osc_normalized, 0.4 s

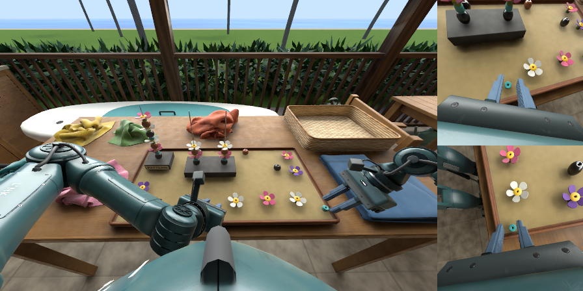R 330 -346 55, -1 47 -88, 100 1 -1, 28. L 324 18 57, 58 -26 -77, -41 -91 0, 28. Base. Head 0 41. Camera 113 0 481, 75 0 -66, 0 -100 0

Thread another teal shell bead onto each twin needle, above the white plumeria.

[0.001, 0.004, -0.143, 0.000, 0.000, 0.000, 0.49, 0.006, -0.001, -0.147, 0.000, 0.013, -0.001, 0.49, 0.000, 0.000, 0.000, 0.000, 0.000]
